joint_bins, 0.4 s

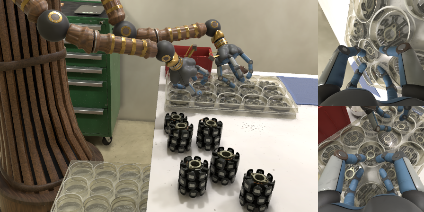R joints -13 52 -74 53 78 -39 94, 631 434 873, 1 72 -70, 72 -49 -49, 59, tips 0 -36 175, 32 0 174, 8 43 178, -40 -7 177. L joints -1 29 63 84 15 -76 -21, 730 639 878, 72 1 -69, -49 -70 -52, 60, tips 0 46 179, 33 0 175, 0 -33 174, -47 -2 178. Torso joints 462. Camera 1569 -693 1527, -64 61 -47, 68 73 5

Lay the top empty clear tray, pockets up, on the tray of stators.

128 130 126 128 129 128 129 82 128 119 129 138 128 130 131 138 130 118 126 130 128 129 127 128 127 127 129 74 129 134 130 128 128 128 128 128 128 118 123 131 128
